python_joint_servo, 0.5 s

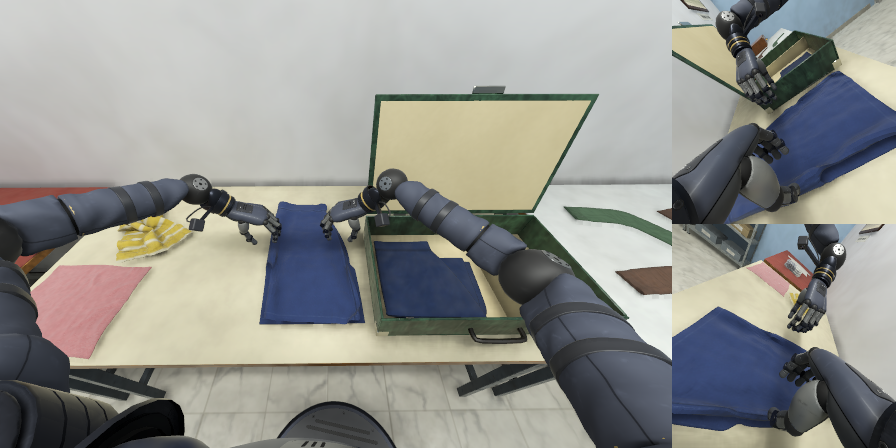R joints 70 11 -72 67 95 -64 -47, 567 77 119, -1 7 -100, -4 100 7, 47, tips 15 18 124, 21 79 125, 4 81 125, -12 80 122, -27 82 109. L joints 89 65 -107 88 132 -49 -70, 527 302 107, 2 -8 -100, -31 95 -9, 44, tips 15 -18 124, 21 -77 125, 4 -78 125, -12 -78 122, -28 -80 109. Torso joints 700. Base. Head 10 45. Camera 130 14 614, 70 12 -71, 17 -99 0
right.servo_j([1.215, 0.198, -1.258, 1.166, 1.658, -1.113, -0.813])
right.gripper.move(0.047)
right.move_thumb(0.015, 0.018, 0.124)
right.move_index(0.021, 0.079, 0.125)
right.move_middle(0.004, 0.081, 0.125)
right.move_ring(-0.012, 0.080, 0.122)
right.move_little(-0.027, 0.082, 0.109)
left.servo_j([1.551, 1.142, -1.875, 1.540, 2.301, -0.861, -1.230])
left.gripper.move(0.044)
left.move_thumb(0.015, -0.018, 0.124)
left.move_index(0.021, -0.077, 0.125)
left.move_middle(0.004, -0.078, 0.125)
left.move_ring(-0.012, -0.078, 0.122)
left.move_little(-0.028, -0.080, 0.109)
torso.move(0.700)
base.move(0.000, 0.000, 0.000)
head.move(0.173, 0.786)

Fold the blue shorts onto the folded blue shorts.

right.servo_j([1.160, 0.160, -1.248, 1.060, 1.684, -1.125, -0.985])
right.gripper.move(0.050)
right.move_thumb(0.015, 0.015, 0.124)
right.move_index(0.021, 0.080, 0.125)
right.move_middle(0.004, 0.080, 0.125)
right.move_little(-0.027, 0.083, 0.109)
left.servo_j([1.475, 1.090, -1.875, 1.462, 2.369, -0.864, -1.382])
left.gripper.move(0.043)
left.move_index(0.021, -0.075, 0.125)
left.move_middle(0.004, -0.076, 0.125)
left.move_ring(-0.013, -0.076, 0.122)
left.move_little(-0.028, -0.078, 0.109)
torso.move(0.702)
